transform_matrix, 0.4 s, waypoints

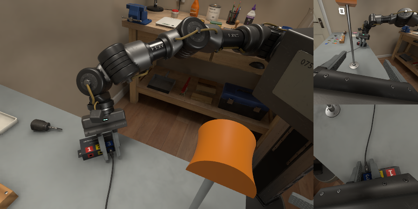R 728 -95 23, -3 53 -85, 100 3 -1, 24. L 500 225 170, 48 -85 -19, -87 -45 -19, 110. Camera 752 211 471, -33 -68 -65, -92 37 8
right matrix: -0.021 0.999 -0.026 0.728 0.850 0.032 0.527 -0.095 0.527 -0.011 -0.850 0.023; gripper: 0.024
left matrix: -0.073 -0.871 0.485 0.500 -0.253 -0.454 -0.854 0.225 0.965 -0.185 -0.188 0.170; gripper: 0.110

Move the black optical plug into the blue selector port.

right matrix: -0.072 0.997 0.036 0.725 0.824 0.039 0.565 -0.099 0.562 0.070 -0.824 0.059; gripper: 0.041
